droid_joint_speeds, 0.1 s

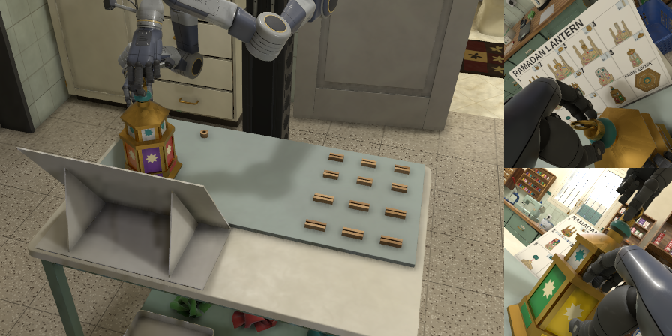R joints 69 5 -60 112 63 -53 -52, 510 -123 969, 59 41 -70, 57 40 72, 50, tips 14 14 124, 21 79 125, 4 80 125, -12 80 122, -27 82 109. L joints -11 93 -63 57 40 -102 67, 583 -81 1113, 0 0 -100, -98 -22 0, 28, tips 16 -25 124, 23 -68 125, 6 -68 125, -9 -41 63, -22 -40 56. Torso joints 570. Base. Camera 1598 582 1813, -73 -27 -63, -35 94 1

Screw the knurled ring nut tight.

[0.00, 0.00, 0.00, 0.00, 0.00, 0.00, 0.00, 0.63, 0.000, 0.000, 0.000, 0.000, 0.000, 0.000, 0.000, 0.000, 0.000, 0.000, 0.000, 0.000, 0.000, 0.000, 0.000, 0.00, 0.00, 0.00, 0.00, 0.00, 0.00, 0.00, 0.70, 0.000, 0.000, 0.000, 0.000, 0.000, 0.000, 0.000, 0.000, 0.000, 0.000, 0.000, 0.000, -0.001, 0.000, 0.016, 0.000, 0.000, 0.000, 0.00]
